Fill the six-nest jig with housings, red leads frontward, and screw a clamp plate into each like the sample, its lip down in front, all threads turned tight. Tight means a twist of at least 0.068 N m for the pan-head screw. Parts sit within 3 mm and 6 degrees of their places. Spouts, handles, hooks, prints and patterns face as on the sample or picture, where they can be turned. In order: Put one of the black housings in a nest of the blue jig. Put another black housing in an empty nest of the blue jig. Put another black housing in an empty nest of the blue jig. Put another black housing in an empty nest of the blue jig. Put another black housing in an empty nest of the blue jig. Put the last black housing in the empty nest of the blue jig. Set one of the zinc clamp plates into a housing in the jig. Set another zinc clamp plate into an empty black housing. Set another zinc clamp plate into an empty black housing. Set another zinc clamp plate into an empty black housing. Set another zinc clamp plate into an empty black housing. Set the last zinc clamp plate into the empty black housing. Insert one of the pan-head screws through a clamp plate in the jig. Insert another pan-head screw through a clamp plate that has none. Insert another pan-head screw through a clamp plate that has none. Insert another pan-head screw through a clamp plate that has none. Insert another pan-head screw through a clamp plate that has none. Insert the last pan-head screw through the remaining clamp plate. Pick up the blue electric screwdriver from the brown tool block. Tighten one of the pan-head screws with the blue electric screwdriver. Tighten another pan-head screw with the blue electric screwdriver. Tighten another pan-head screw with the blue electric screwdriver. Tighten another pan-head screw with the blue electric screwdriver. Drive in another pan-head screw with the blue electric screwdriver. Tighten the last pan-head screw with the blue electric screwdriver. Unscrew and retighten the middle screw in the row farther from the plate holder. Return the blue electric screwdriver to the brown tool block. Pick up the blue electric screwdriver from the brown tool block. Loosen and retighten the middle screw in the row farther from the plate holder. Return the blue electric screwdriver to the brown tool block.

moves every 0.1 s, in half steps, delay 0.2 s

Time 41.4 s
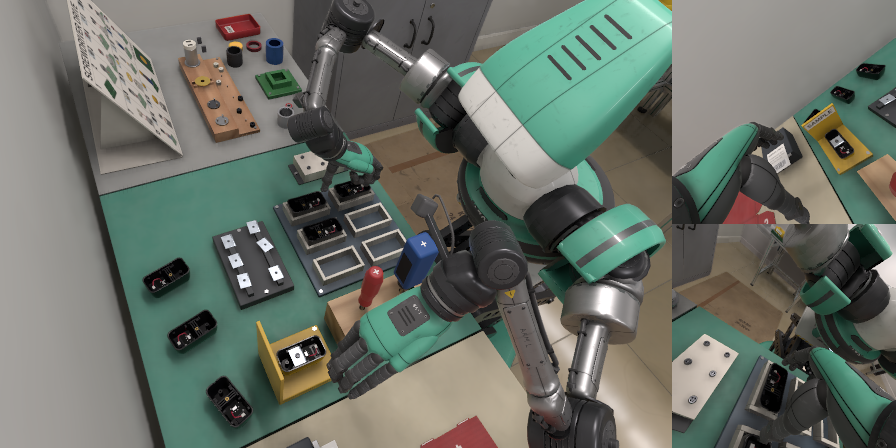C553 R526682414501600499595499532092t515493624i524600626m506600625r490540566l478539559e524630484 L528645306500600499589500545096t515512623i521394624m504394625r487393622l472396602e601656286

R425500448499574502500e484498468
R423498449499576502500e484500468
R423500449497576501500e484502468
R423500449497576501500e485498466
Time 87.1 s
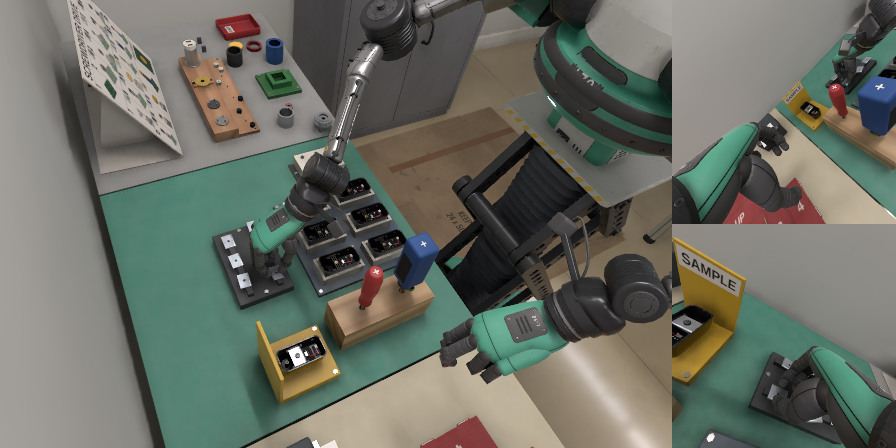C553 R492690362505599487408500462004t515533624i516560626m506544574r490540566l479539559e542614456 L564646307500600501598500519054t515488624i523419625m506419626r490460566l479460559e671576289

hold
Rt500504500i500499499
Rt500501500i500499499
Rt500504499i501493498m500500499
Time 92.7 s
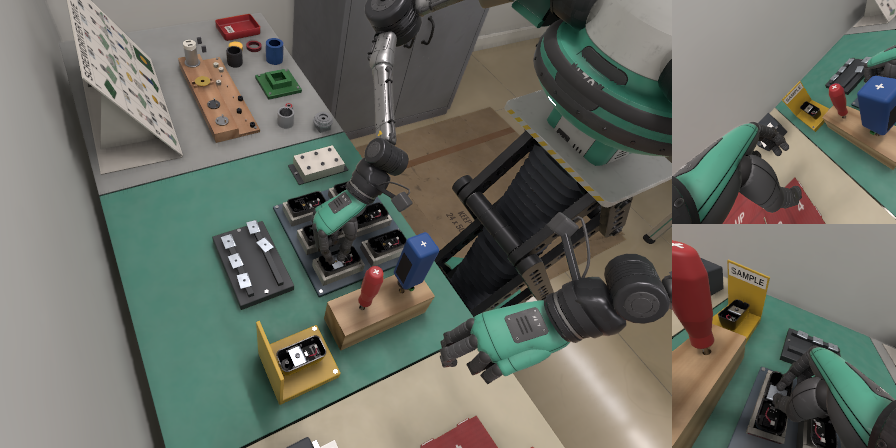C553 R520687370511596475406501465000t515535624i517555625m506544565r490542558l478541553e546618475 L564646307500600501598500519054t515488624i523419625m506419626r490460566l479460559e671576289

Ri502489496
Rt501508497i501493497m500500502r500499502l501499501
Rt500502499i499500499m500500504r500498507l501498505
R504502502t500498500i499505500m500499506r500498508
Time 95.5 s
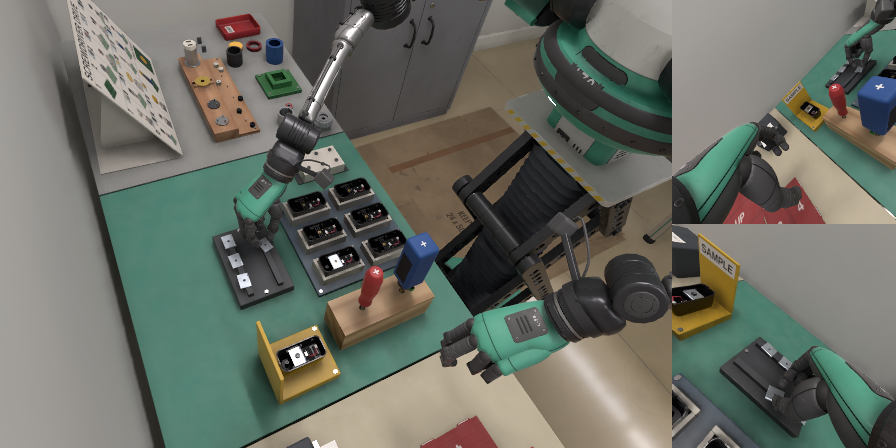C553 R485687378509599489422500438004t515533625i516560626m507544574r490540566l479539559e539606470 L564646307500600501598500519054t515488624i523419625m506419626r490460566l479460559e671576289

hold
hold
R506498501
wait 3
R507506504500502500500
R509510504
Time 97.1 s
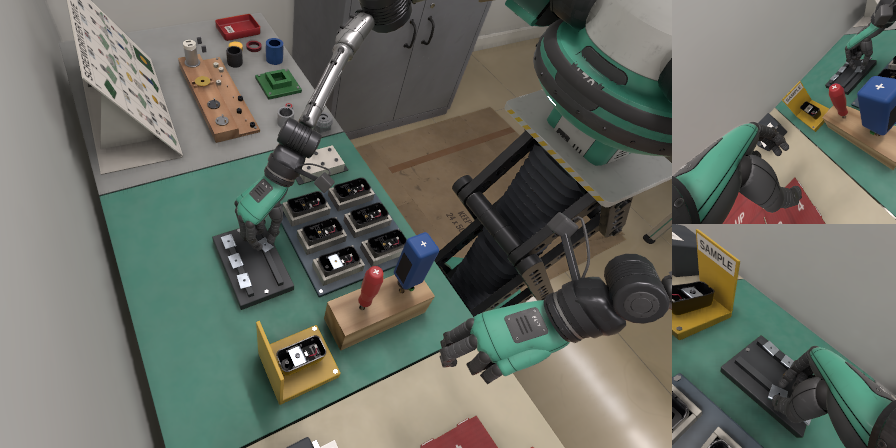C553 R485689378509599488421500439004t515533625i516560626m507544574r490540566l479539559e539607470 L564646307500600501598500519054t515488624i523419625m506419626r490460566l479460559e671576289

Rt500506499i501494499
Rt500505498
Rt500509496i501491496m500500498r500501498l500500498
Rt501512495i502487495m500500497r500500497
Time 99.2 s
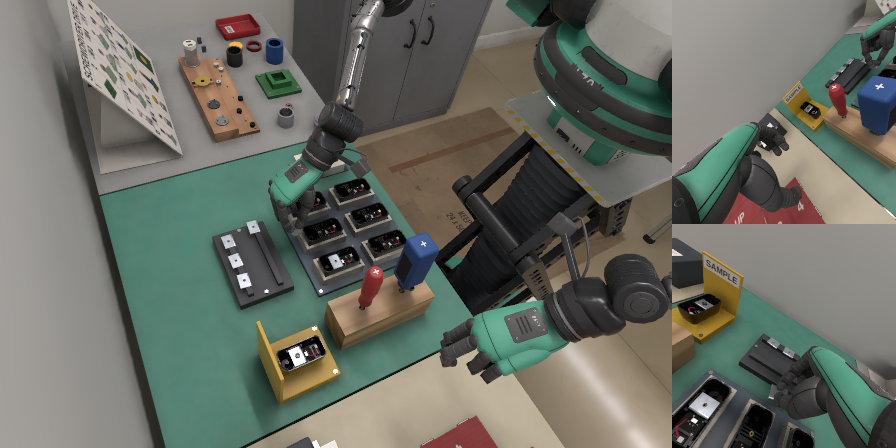C553 R502680383507599485412499453000t514537624i517556626m507545563r490541556l478542551e542606483 L564646307500600501598500519054t515488624i523419625m506419626r490460566l479460559e671576289

R525516508
R509520504501502498500
hold
R504504502
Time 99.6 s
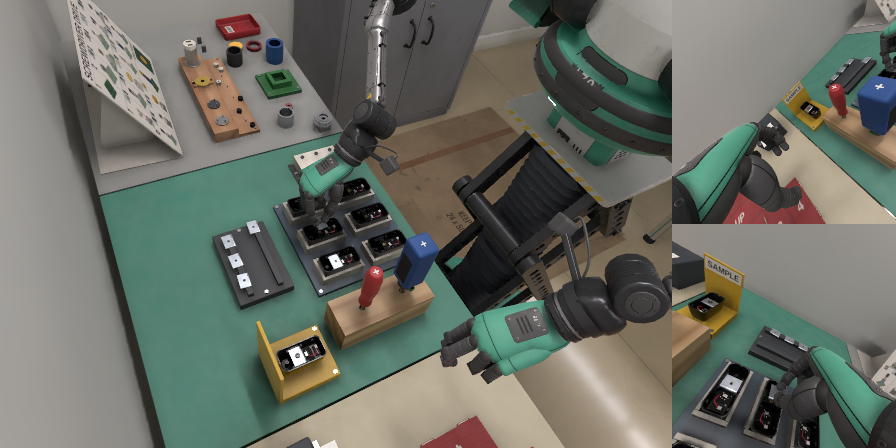C553 R512680387506598483407499462000t514537624i517556626m507545563r490543556l478542551e545608488 L564646307500600501598500519054t515488624i523419625m506419626r490460566l479460559e671576289

R504502502
hold
hold
R503508499500506500500
R503516499500512500500
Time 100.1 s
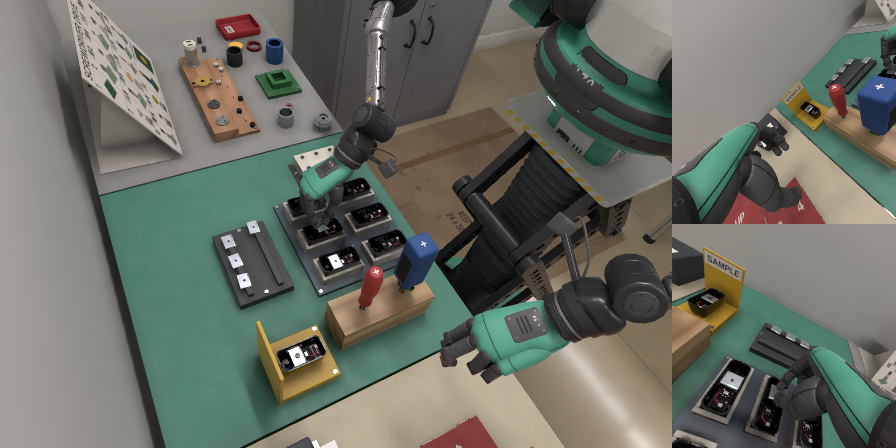C553 R513681387506598484407500463000t514537624i517556626m507545563r490543556l478542551e545608487 L564646307500600501598500519054t515488624i523419625m506419626r490460566l479460559e671576289

R504522500
R504524502502504501500
R504520502
R504514502
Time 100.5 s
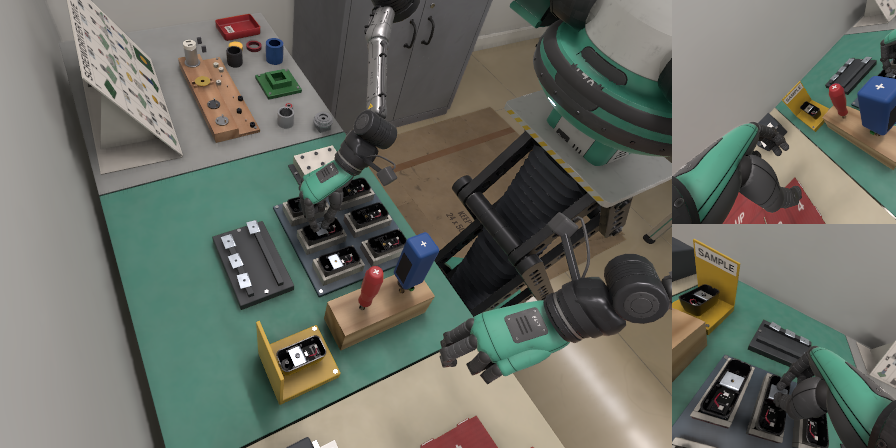C553 R513684386506598484405500468000t514537624i517556626m507545563r490543556l478542551e545611486 L564646307500600501598500519054t515488624i523419625m506419626r490460566l479460559e671576289

R504508502
R505506503
R505504504
hold
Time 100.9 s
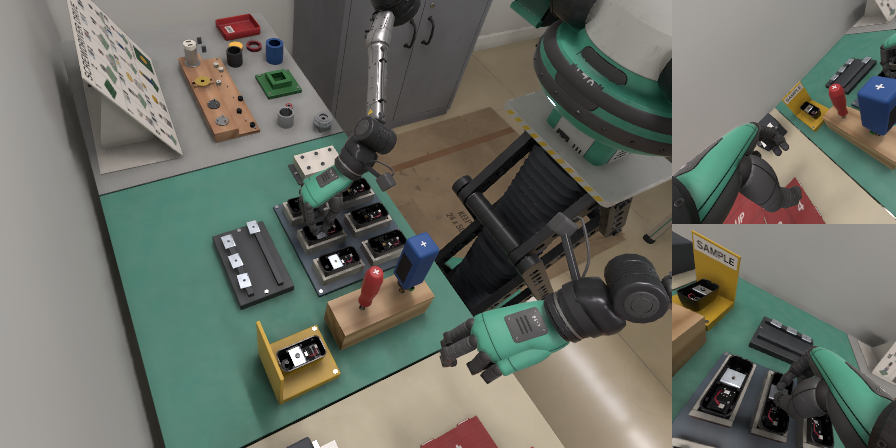C553 R513687386505599484405500468000t514537624i517556626m507545563r490543556l478542551e546612485 L564646307500600501598500519054t515488624i523419625m506419626r490460566l479460559e671576289

hold
R503502504
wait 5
R503504504
hold
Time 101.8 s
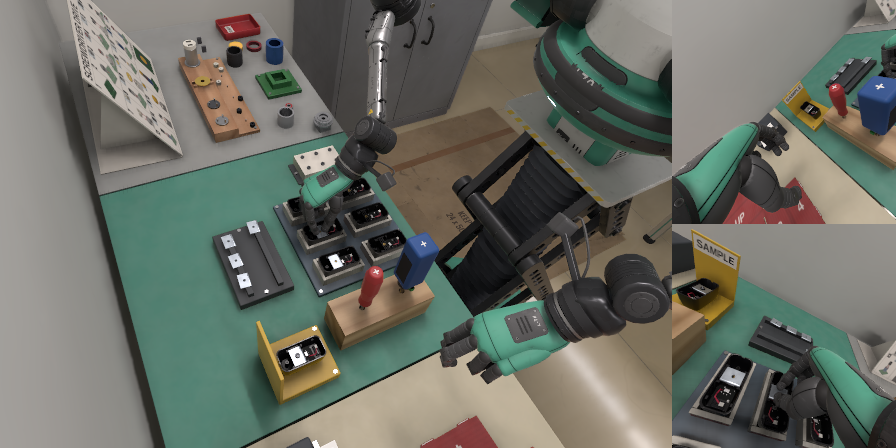C553 R513687387505599484405500468000t515537624i517556626m507545563r490543556l478542551e546612485 L564646307500600501598500519054t515488624i523419625m506419626r490460566l479460559e671576289

hold
R501504503
R500504504e492496485
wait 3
Rt501512496i501489495r500500501l500500501
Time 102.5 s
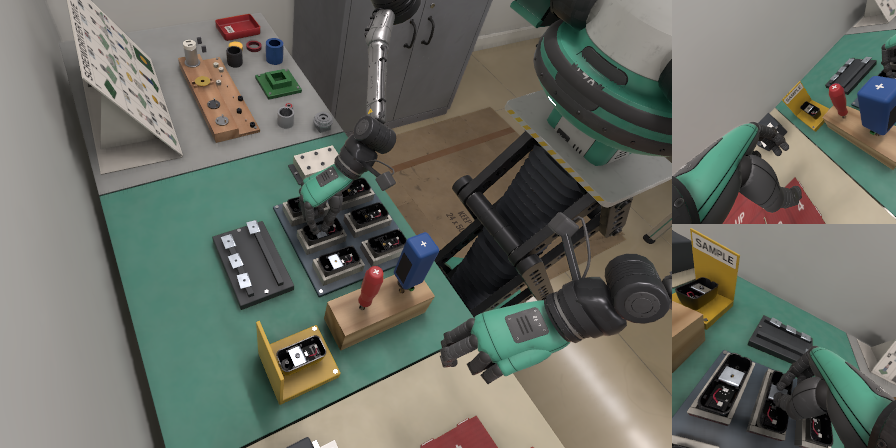C553 R513687387505599484405500468000t515537624i517555626m507545563r490543556l478542551e545611485 L564646307500600501598500519054t515488624i523419625m506419626r490460566l479460559e671576289

Rt501505498i500495497m500500503r500498503l501498502
Rt500498499i499502499m500497507r500497506l501498505
Rt501496500i499505500m500497508r500498508l501498507
Rt501496500i499505500m500499507r500499507l500499506
Rt500496501m500501504
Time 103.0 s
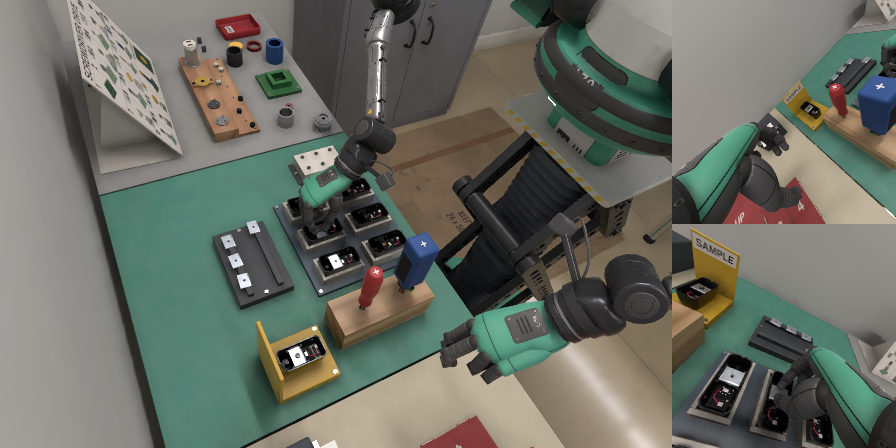C553 R513687387505599484405500468000t514536624i516556625m507543568r490540560l479540554e545611485 L564646307500600501598500519054t515488624i523419625m506419626r490460566l479460559e671576289

R504496502m500500502l500500502
R504486502t500499500m499500502
R497476501t500501500
R488470501
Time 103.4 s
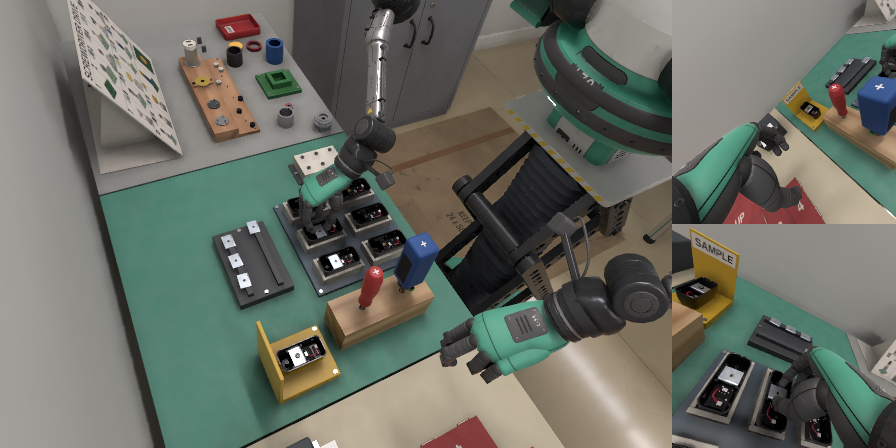C553 R513687388505599484405500468005t515532625i515561625m507543573r490540566l479539559e545611485 L564646307500600501598500519054t515488624i523419625m506419626r490460566l479460559e671576289

R471474504
R453490506500502500500
R433502505
R418506504502502501500
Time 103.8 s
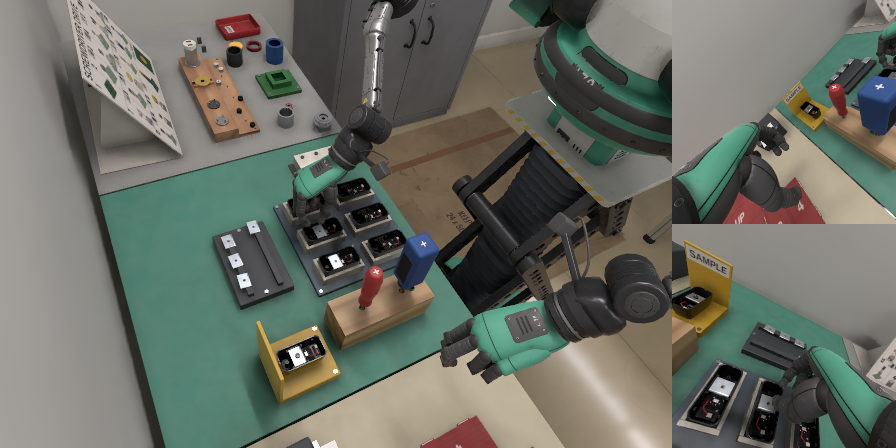C553 R508681388505599484405500468004t515533625i515561625m506543574r490540566l479539560e544609486 L564646307500600501598500519054t515488624i523419625m506419626r490460566l479460559e671576289

R411506504e479494452
R415506505502504501500
R426506506
R445510504501502503500
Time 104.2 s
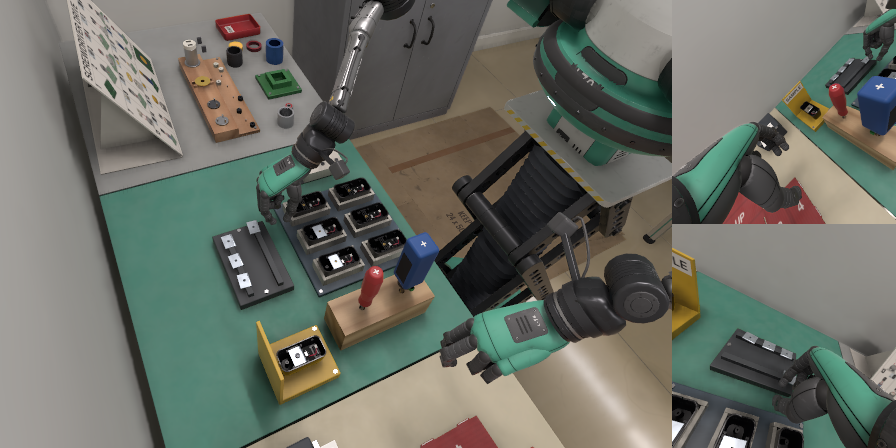C553 R490683388505599485405500470004t515533625i515561625m506543574r490540566l479539560e542607482 L564646307500600501598500519054t515488624i523419625m506419626r490460566l479460559e671576289

R467514504
R488518503
R501516503
R505510503
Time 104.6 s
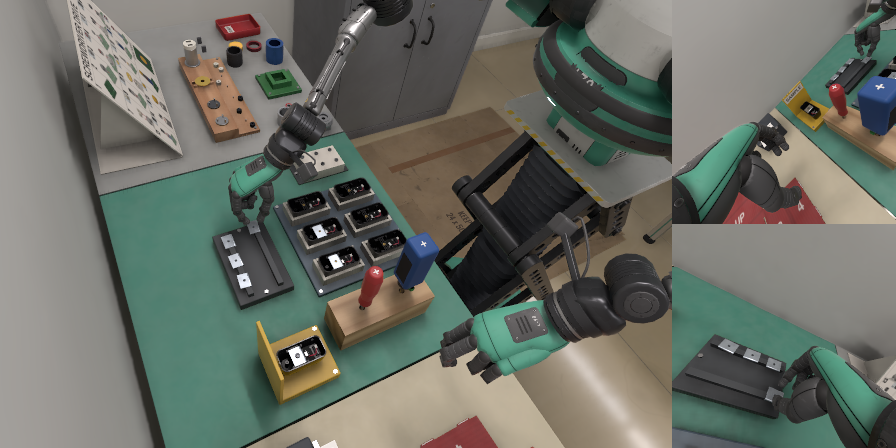C553 R478685389504599486404500471004t515533625i515561625m506543574r490540566l479539560e540607476 L564646307500600501598500519054t515488624i523419625m506419626r490460566l479460559e671576289

hold
hold
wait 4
R504500502
hold
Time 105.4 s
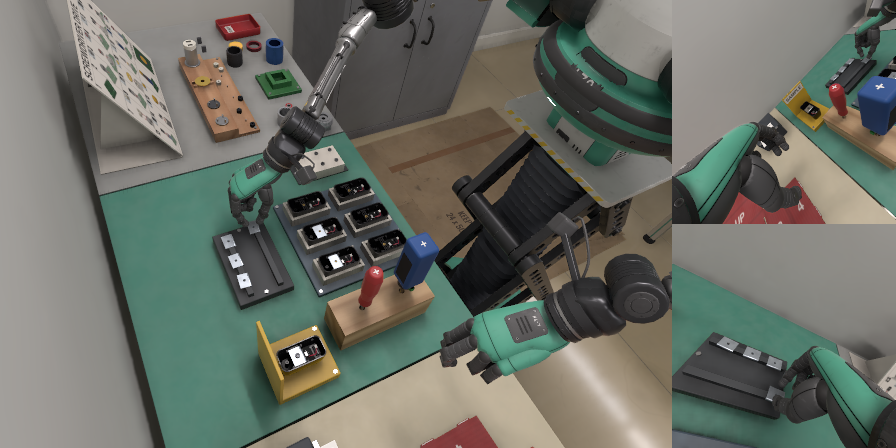C553 R478687389504599486404500471004t515533625i515561625m506543574r490540566l479539560e541608475 L564646307500600501598500519054t515488624i523419625m506419626r490460566l479460559e671576289

hold
R504506502500498500500
R505512503500496500500
R505514503500496500500
R505512503
R505508503
hold
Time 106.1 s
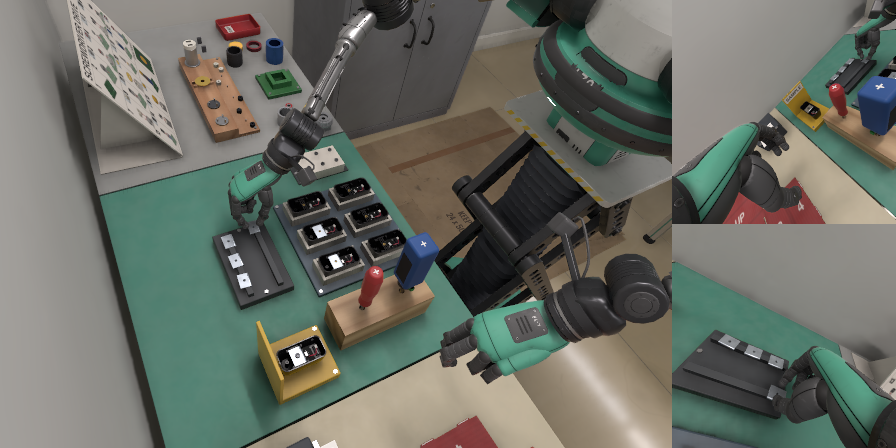C553 R478688389504599486405500469004t515533625i515561625m506543574r490540566l479539560e541609475 L564646307500600501598500519054t515488624i523419625m506419626r490460566l479460559e671576289

hold
Rt500503500i500498500
Rt500505500i500496500
Rt500505500
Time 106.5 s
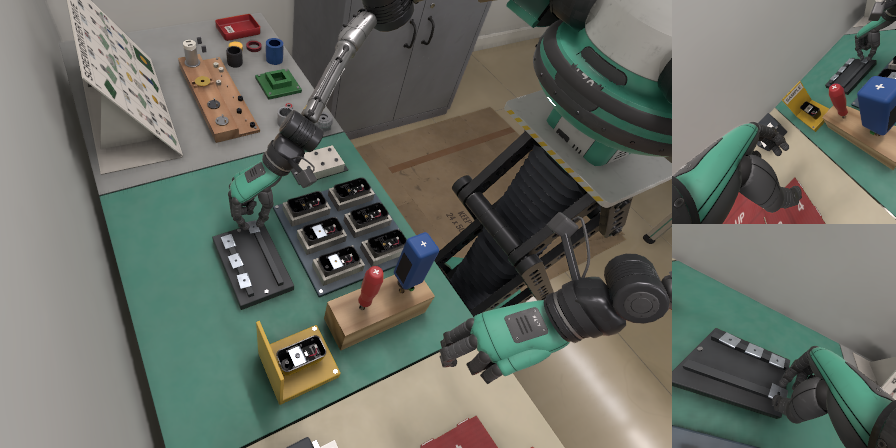C553 R479689389504599486405500469004t515533625i515561625m506543574r490540566l479539560e541609475 L564646307500600501598500519054t515488624i523419625m506419626r490460566l479460559e671576289

Rt500505500i501496500
R504502502t500505500i501495500
Rt500505500i500498500
Rt500504498i500496498m500500499
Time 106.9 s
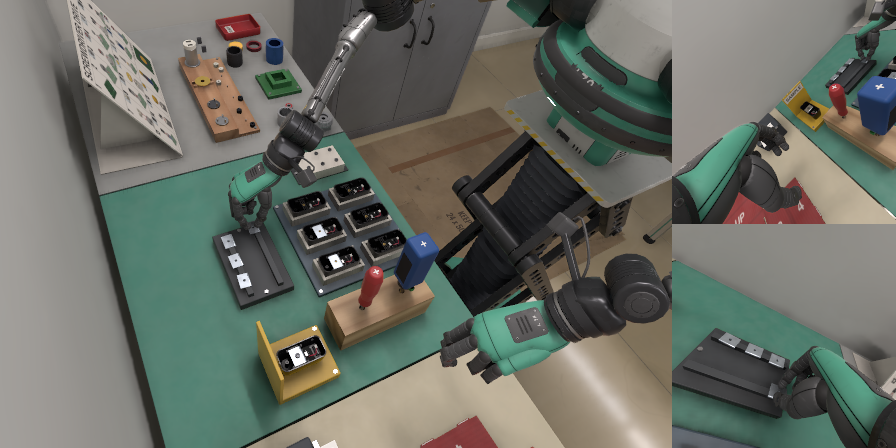C553 R479689389504599486405500469000t515538625i516558626m506543574r490540566l479539560e541609475 L564646307500600501598500519054t515488624i523419625m506419626r490460566l479460559e671576289

Rt501508496i501492496m501500497r500501498l500500498
Rt501512495i502488495r500500497l501500497
Rm500500497
Rm500500497r500500497l501501497
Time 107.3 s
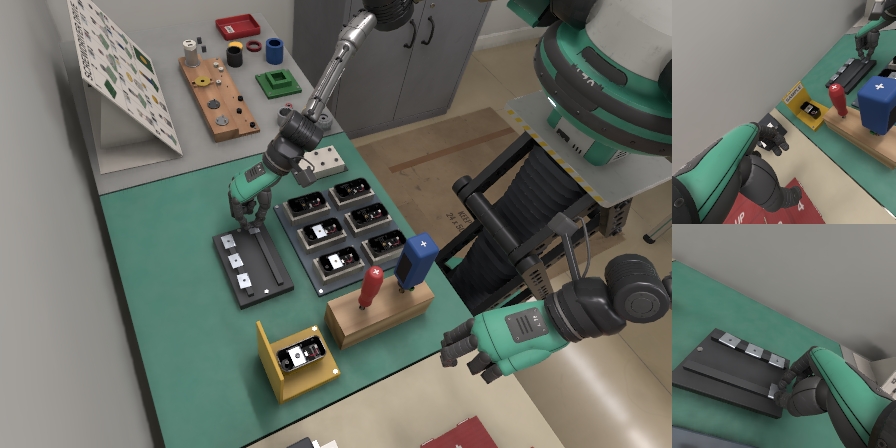C553 R478689389504599486405500469000t515538625i516558625m506543574r490540565l479539559e541609475 L564646307500600501598500519054t515488624i523419625m506419626r490460566l479460559e671576289

Rm500500497r500500497
Rm500500497l500500498
R504500502m500500497r500500497l500500498
R504494502
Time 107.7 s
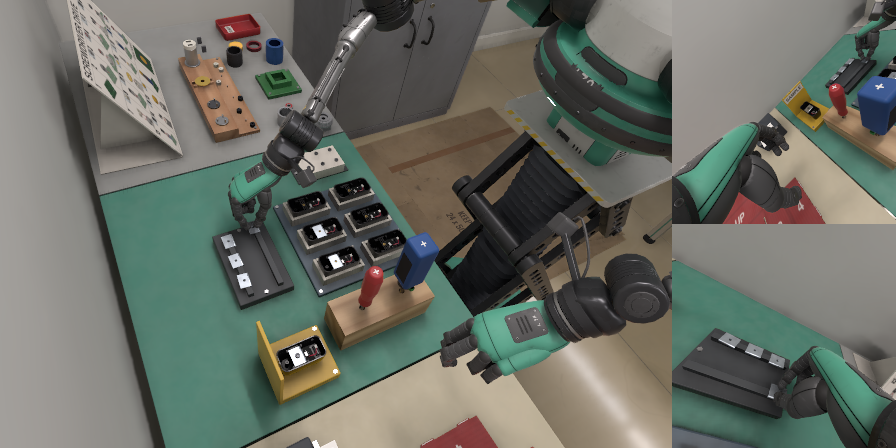C553 R478689389504599486405500469000t515538625i516558625m507543569r490540561l479540555e541609475 L564646307500600501598500519054t515488624i523419625m506419626r490460566l479460559e671576289

R505484503m500500497r500501497l500501498
R515474510
R530470517500498500500m500500497l500501498
R548474530498496499500r499501498e503484530
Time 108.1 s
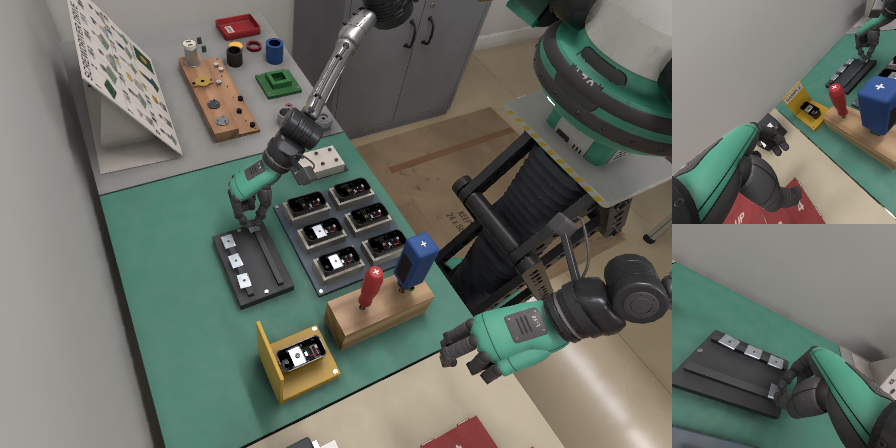C553 R479687389504599486405500469000t515538625i516558625m507544566r490541558l479540553e541609475 L564646307500600501598500519054t515488624i523419625m506419626r490460566l479460559e671576289

R567480541498494499500e509482546
R580480550496492498500m500501498r499501499l500501499
R586482551497492496500
R575486543499494497500
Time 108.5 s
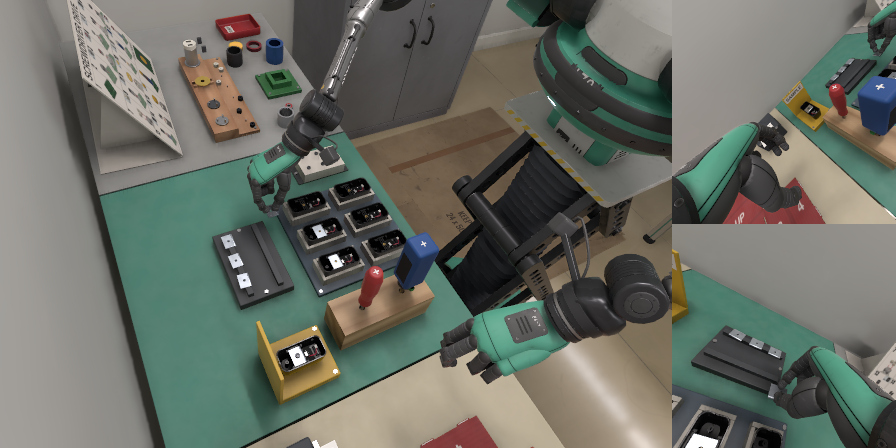C553 R489681396504599485406499466000t515538625i516558625m507544564r490542556l478541551e542605486 L564646307500600501598500519054t515488624i523419625m506419626r490460566l479460559e671576289

R555494533499496497500
R532510520
R516520508
R507516504
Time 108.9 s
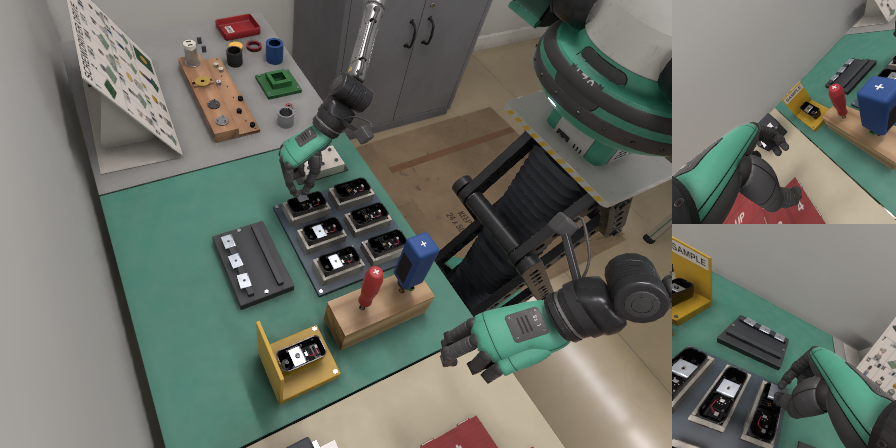C553 R503678404506598483407500462000t515538625i516558625m507545562r490542556l478542551e548601499 L564646307500600501598500519054t515488624i523419625m506419626r490460566l479460559e671577289

R504508502
hold
hold
hold
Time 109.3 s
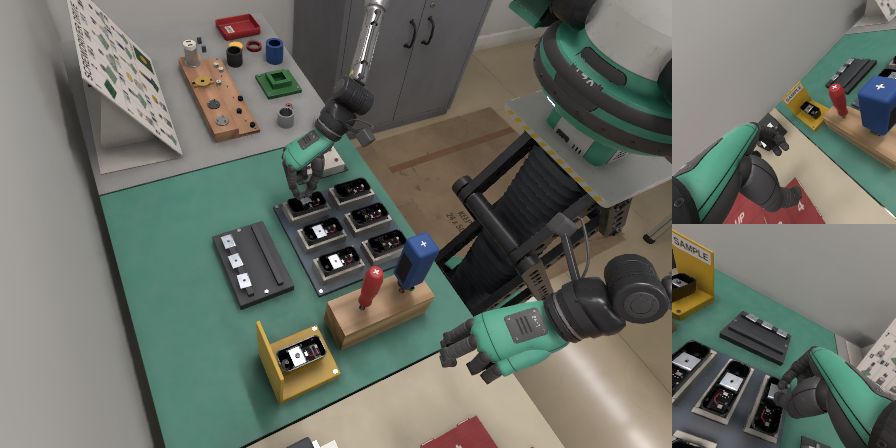C553 R504681404507598484407500462000t515538625i516558625m507545562r490542556l478542551e549602500 L564646307500600501598500519054t515488624i523419625m506419626r490460566l479460559e671577289

R504510502499504502500
R504518502497508501500
R503524504
R503524504
R504520502
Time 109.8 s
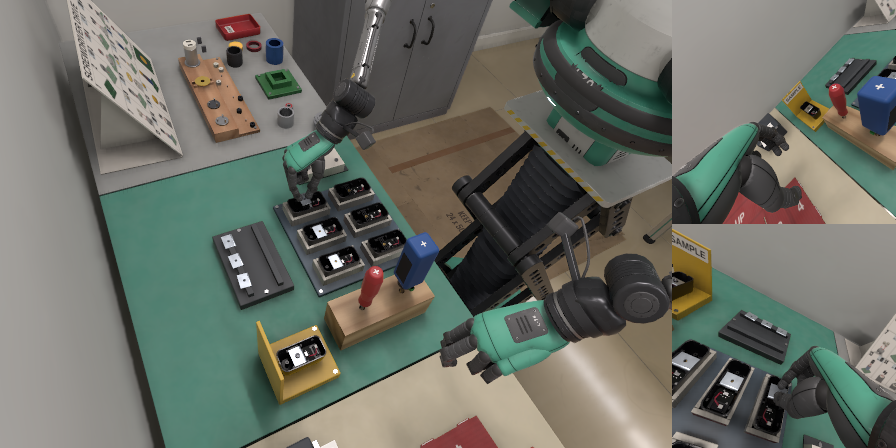C553 R504683404506598483406500465000t515538625i516558625m507545562r490542556l478542551e549603499 L564646307500600501598500519054t515488624i523419625m506419626r490460566l479460559e671577289

R504514500
R504510500
R505506503
R505504504500502500500
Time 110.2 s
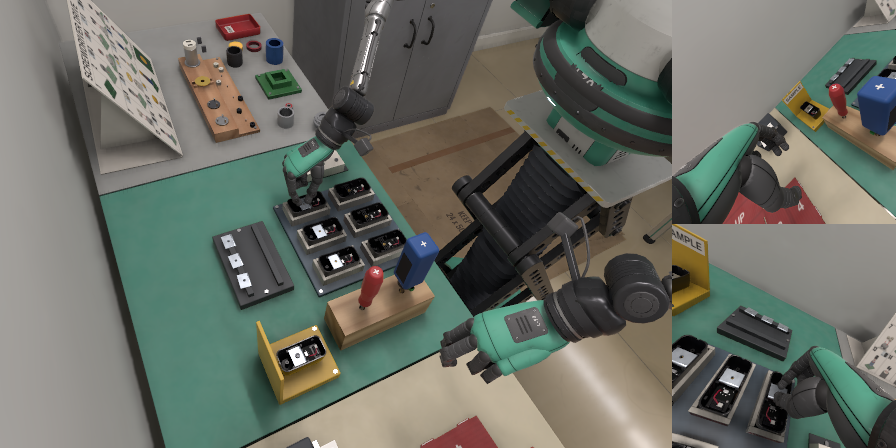C553 R504687404506598482406500465000t515538625i516558625m507545562r490542556l478542551e549605498 L564646307500600501598500519054t515488624i523419625m506419626r490460566l479460559e671577289

R505504504
hold
hold
hold
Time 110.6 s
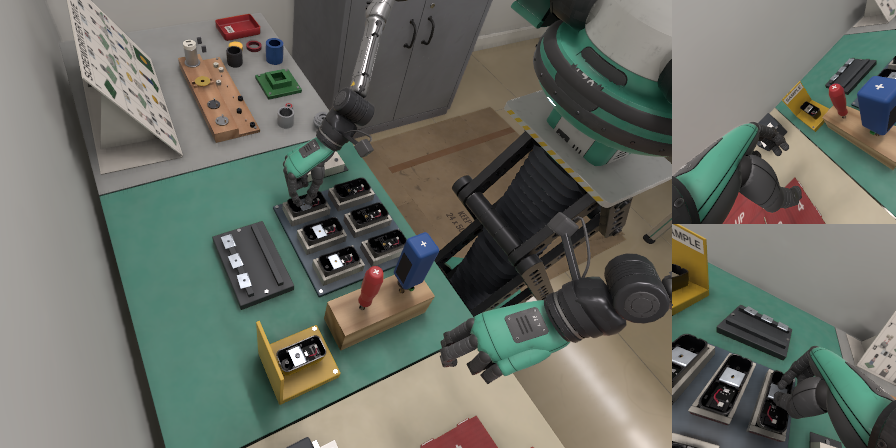C553 R504687405506598482406500466000t515538625i516558625m507545562r490542556l478542551e550605498 L564646307500600501598500519054t515488624i523419625m506419626r490460566l479460559e671577289

Rt501511496i502490496m500500501r500501500l500500501
Rt501504498i501495498m500500504r500500503
Rt500497500i500501500m500499509r500498508l501498504
Rt500495500i499502500m500499506l501497507
Rt500494500i499503500r500499504
Rt500494500m500500502r500500502
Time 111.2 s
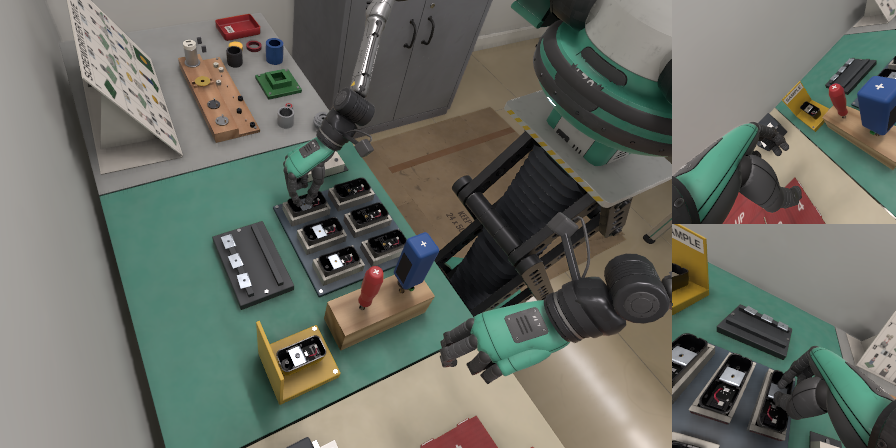C553 R504687405506598482406500466000t515538624i516558625m507544566r490541559l478541552e550605499 L564646307500600501598500519054t515488624i523419625m506419626r490460566l479460559e671577289

R504498502t500495501i500503501r500500502l500500502
R504486502m500500502
R495474497t500501500i500501500m499500502r500500502e484490483
R482470487502498501500i500499500m499500502
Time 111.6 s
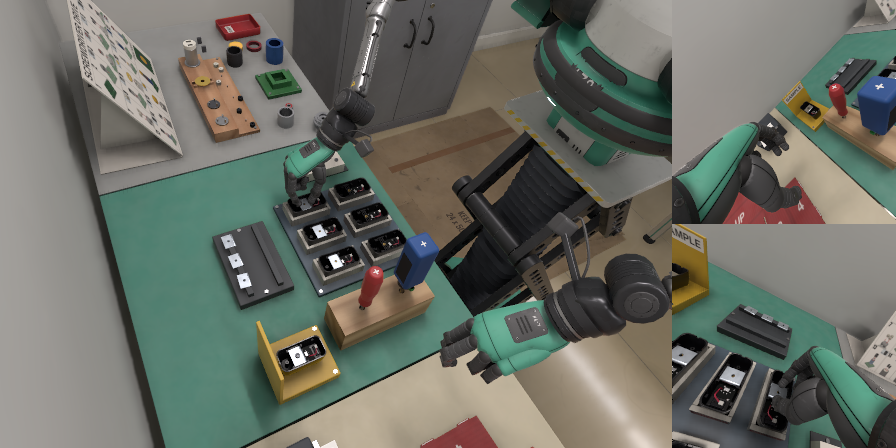C553 R504687405506598482406500466005t515532624i516561625m507544571r490540564l478539558e550605499 L564646307500600501598500519054t515488624i523419625m506419626r490460566l479460559e671577289

R462476473m500500502
R444492459502498501500i500499500
R427502449502496501500m500500501
R415504441502496501500
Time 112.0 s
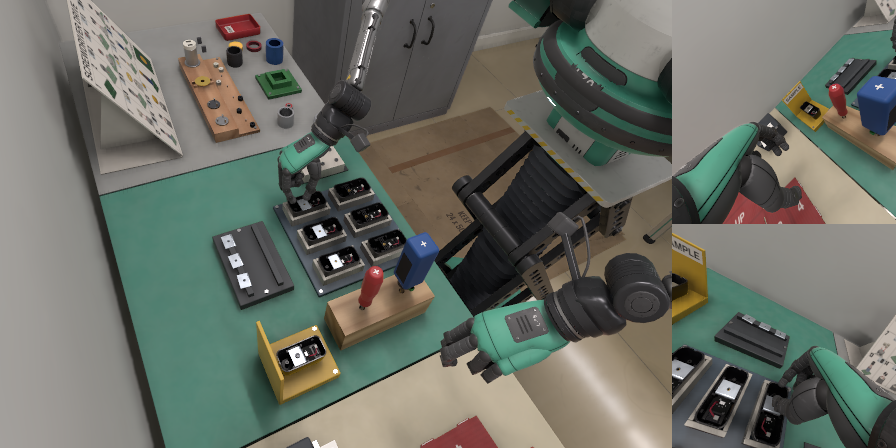C553 R500682402506598483406500465005t515533624i516561626m506544573r490540566l478539559e547603496 L564646307500600501598500519054t515488624i523419625m506419626r490460566l479460559e671577289

R412504439504498502500e463510384
R416502439504498502500e468506378
R426502446501496503500e480506381
R442506459501496503500
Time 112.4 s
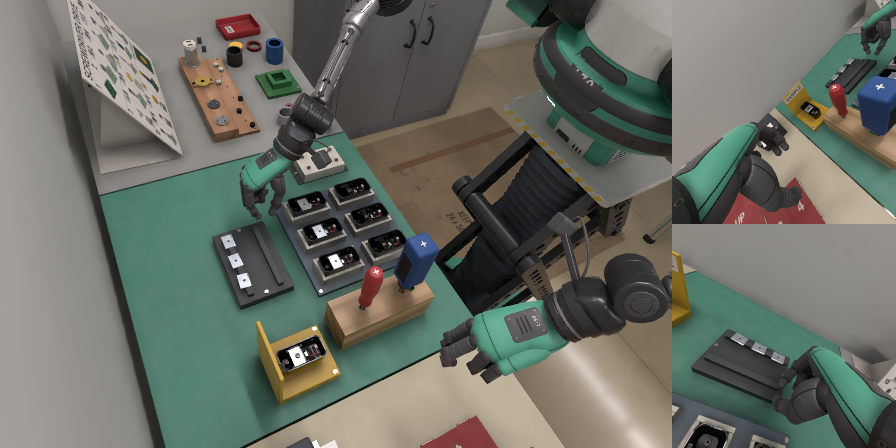C553 R482683390507599485407501463004t515533624i516560626m506543574r490540566l478539559e540605480 L564646307500600501598500519054t515488624i523419625m506419626r490460566l479460559e671576289

R463508475
R486518489
R498518499
R505510503
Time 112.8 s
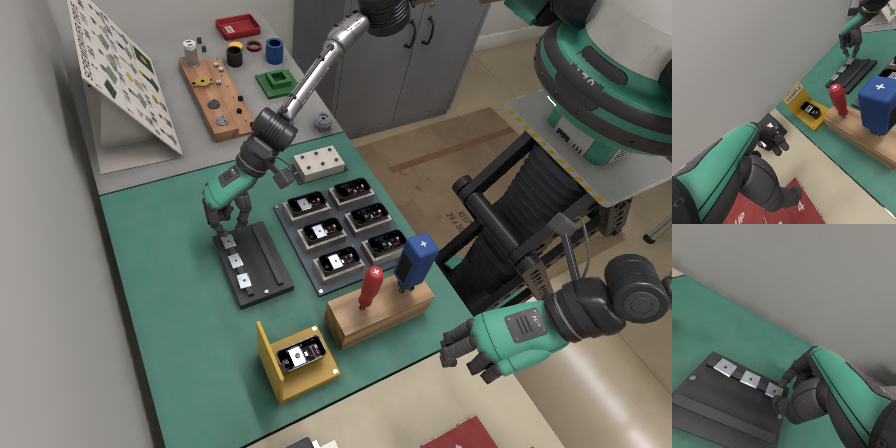C553 R468684380507599487408501461004t515533624i516561626m506543574r490540566l478539559e538606462 L564646307500600501598500519054t515488624i523419625m506419626r490460566l479460559e671576289

R507504504
hold
hold
hold
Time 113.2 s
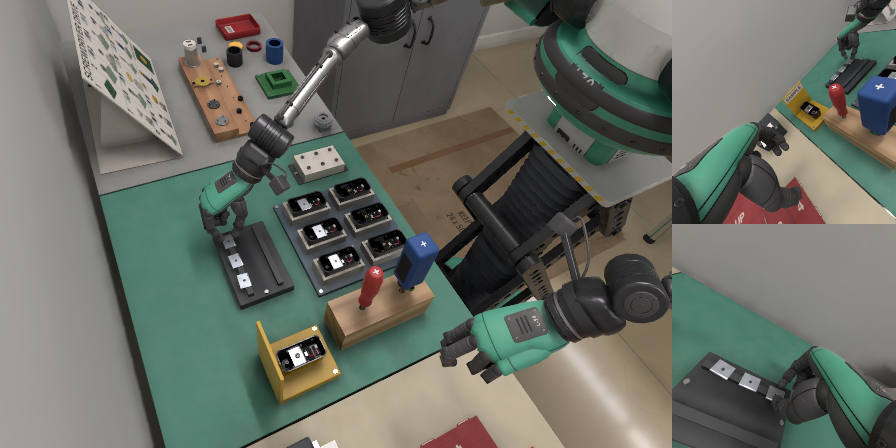C553 R467687379506599486408500461004t515533624i516561626m506543574r490540566l478539559e538607460 L564646307500600501598500519054t515488624i523419625m506419626r490460566l479460559e671576289

R507506504
R507512504502502501500
R507514504
R507512504
hold
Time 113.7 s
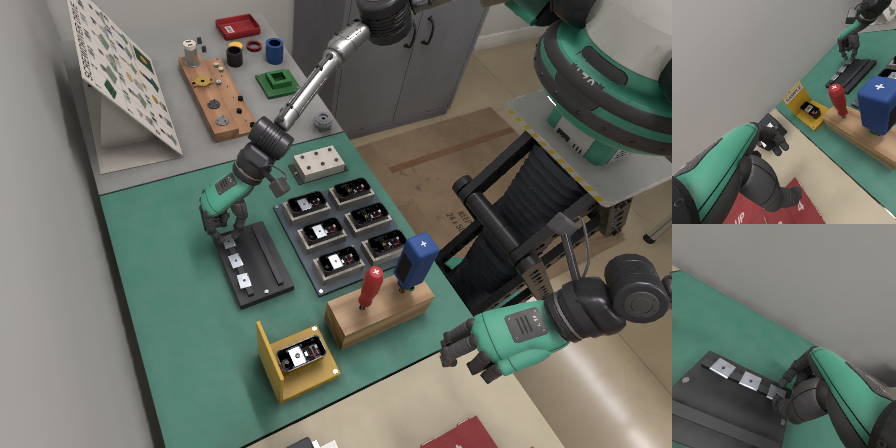C553 R467688379506599487408500461004t515533624i516561626m506543574r490540566l478539559e539608459 L564646307500600501598500519054t515488624i523419625m506419626r490460566l479460559e671576289

R508500502
hold
hold
Rt500504500i500495500
Ri500499500
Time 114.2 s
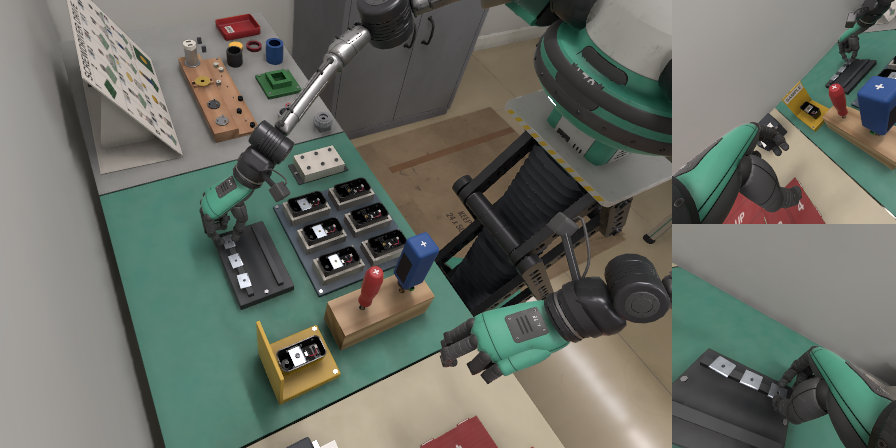C553 R467690379506599487408500462004t515533624i516560626m506543574r490540566l478539559e539609458 L564646307500600501598500519054t515488624i523419625m506419626r490460566l479460559e671576289

Rt500504500
Rt500505500
Rt500505500
Rt500504500
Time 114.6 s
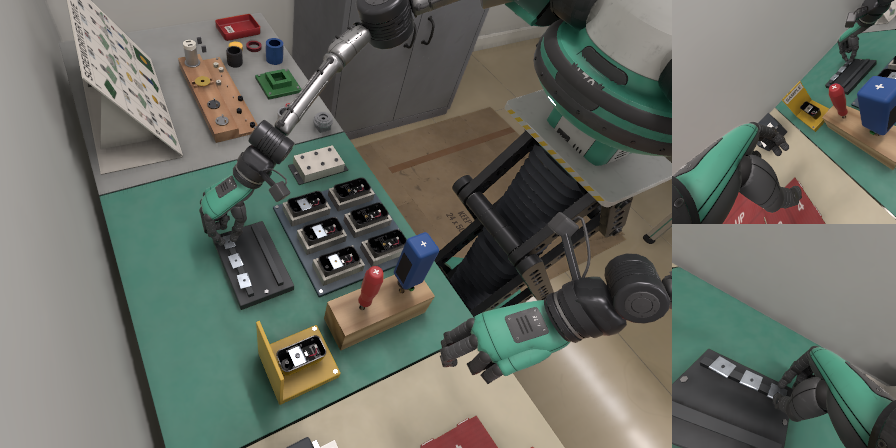C553 R467689379505599487408500462000t515536624i516559626m506544574r490540566l478539559e539608458 L564646307500600501598500519054t515488624i523419625m506419626r490460566l479460559e671576289

Rt500505500
Rt500503499i501495499r500500499
Rt500507497i501491497m500500498r500500498l501500498
Rt501511496i502487496m500500497r500500497
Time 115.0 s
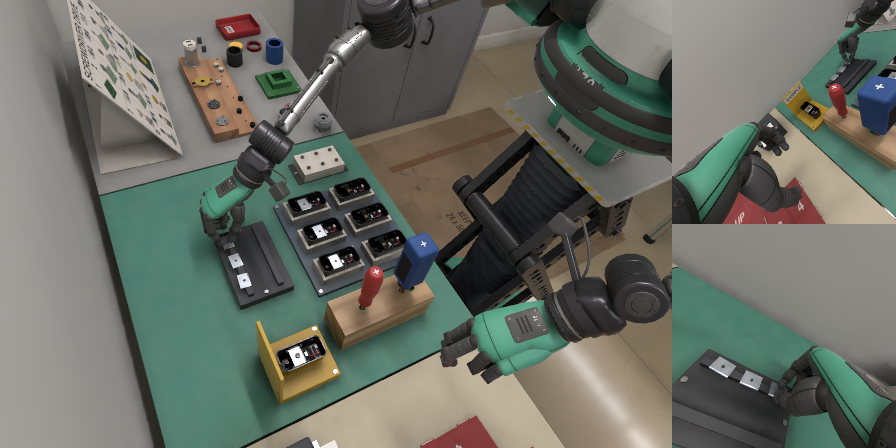C553 R467689379505599487408500462000t515540625i516560626m506544574r490540566l478539559e539608458 L564646307500600501598500519054t515488624i523419625m506419626r490460566l479460559e671576289

Rt501511496m500500497r500500497l501501497
Rm500500497r500500497
Rm500500497r500500497l501500498
Rm500500497r500500497l500500498
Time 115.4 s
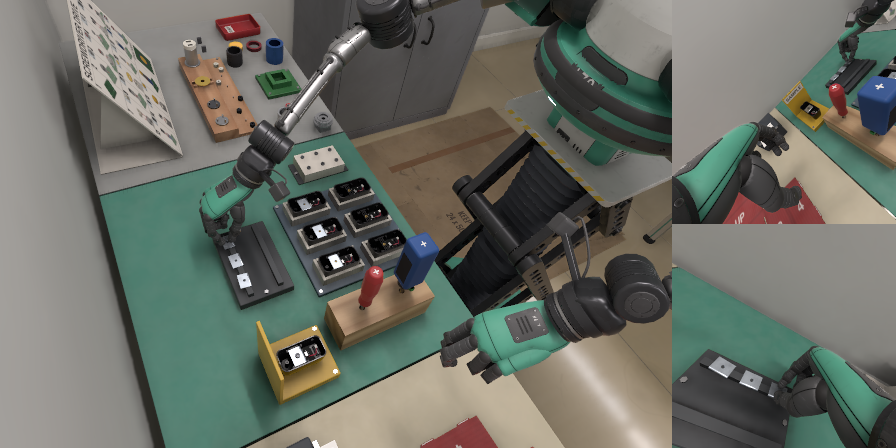C553 R467689379505599487408500462000t515540625i516559626m506544572r490540563l479540557e539608458 L564646307500600501598500519054t515488624i523419625m506419626r490460566l479460559e671576289

hold
R509498504m500500497r500501497l500500498
R509492504
R513482506t500510496i501490496m500500497r500501497l500501498
R520472510t500506498i500493498m500500497r500501498
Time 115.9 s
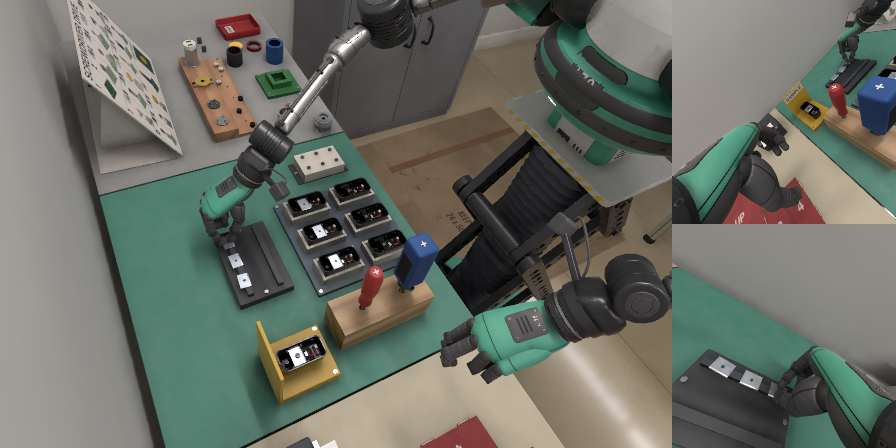C553 R467689379506599487408500462000t515540625i516559626m506544568r490540560l479540554e539608458 L564646307500600501598500519054t515488624i523419625m506419626r490460566l479460559e671576289

R534474521t500505498i500494498r500502499
R551484532498500499500m500501500r500501501
R568492542t501506498i501494498m500500501l500500501e504496551
R581492548498500499500t501507498i501493498e510494563
